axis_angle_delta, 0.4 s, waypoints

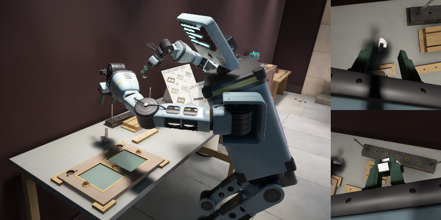R 575 -365 328, 63 -1 -78, -1 -100 1, 15. L 675 -28 230, 34 -30 -89, -69 -72 -2, 50. Base. Camera 196 1173 707, 14 -92 -37, -98 -17 8

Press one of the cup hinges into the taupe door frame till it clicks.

right position: 0.0 0.0 0.0; gripper: 0.0
left position: 0.0 -0.3 -11.2; rotation: -0.47 -0.56 -0.68 0.1
base: 0.0 0.0 0.0
